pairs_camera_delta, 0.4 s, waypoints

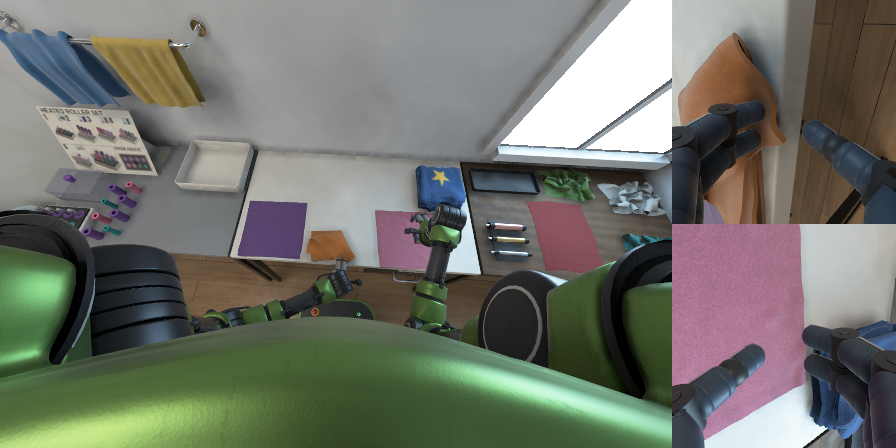R 312 9 886, -6 -21 98, 4 -98 -20, 26, tips 0 -22 146, 12 21 147, -12 21 147. L 22 180 958, 7 -36 93, -7 93 36, 27, tips 0 22 146, 12 -22 147, -12 -24 148. Base. Head 3 66. Camera 1730, 0 -41 -91

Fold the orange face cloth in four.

R: position x=+0 y=+0 z=+0 rotation rx=-0.1 ry=+0.0 rz=+0.1 grip=-1 index index_x=+0 index_y=+0 index_z=+0 middle middle_x=+0 middle_y=+0 middle_z=+0 | L: position x=-2 y=+10 z=-2 rotation rx=-0.5 ry=+0.0 rz=+0.1 grip=-5 thumb thumb_x=+0 thumb_y=+0 thumb_z=+0 index index_x=+0 index_y=+2 index_z=+0 middle middle_x=+0 middle_y=+8 middle_z=-2 | base forward=+0 left=+0 turn_left=+0.0
